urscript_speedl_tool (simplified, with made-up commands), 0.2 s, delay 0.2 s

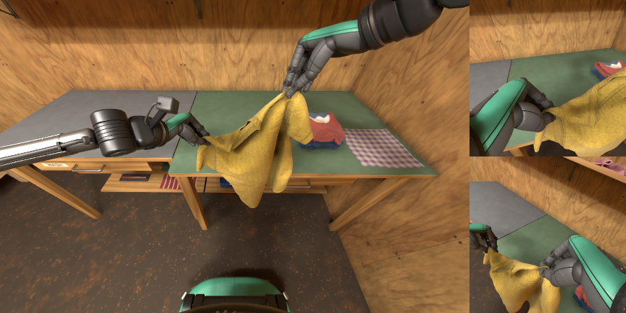R 117 149 328, -35 94 0, -31 -12 94, 0, tips 17 41 124, 21 53 127, 3 47 125, -12 47 122, -28 49 109. L -81 298 337, 58 80 15, 7 14 -99, 0, tips 16 -40 124, 23 -51 126, 2 -50 125, -13 -47 122, -28 -49 110. Base. Head 0 40. Camera 1295, 0 74 68, 100 0 0

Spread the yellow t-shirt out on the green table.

right: speedl(in_tool([-0.019, -0.015, 0.021, 0.04, -0.03, 0.05]), a=5)
right: rq_move(255)
right: set_thumb([0.000, 0.000, 0.000])
right: set_index([0.000, 0.000, 0.000])
right: set_middle([0.000, 0.000, 0.000])
right: set_ring([0.000, 0.000, 0.000])
right: set_little([0.000, 0.000, 0.000])
left: speedl(in_tool([0.011, 0.001, -0.108, -0.14, -0.23, 0.28]), a=5)
left: rq_move(255)
left: set_thumb([0.000, 0.000, 0.000])
left: set_index([0.000, 0.000, 0.000])
left: set_middle([0.000, 0.000, 0.000])
left: set_ring([0.000, 0.000, 0.000])
left: set_little([0.000, 0.000, 0.000])
set_base([0.000, 0.000, 0.00])
set_head([0.00, 0.00])
